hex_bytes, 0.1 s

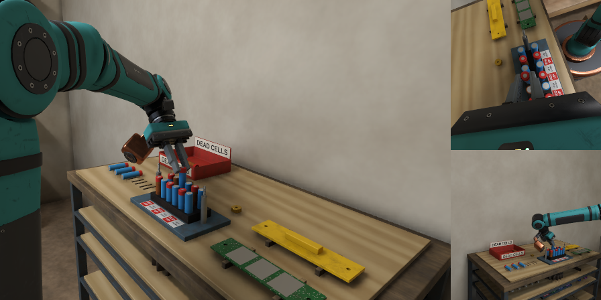R -98 256 767, 42 75 -51, -78 1 -63, 17. Base. Camera 377, 1 26 97, 100 -5 0

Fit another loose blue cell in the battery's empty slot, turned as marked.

800800800800800800EED800800800
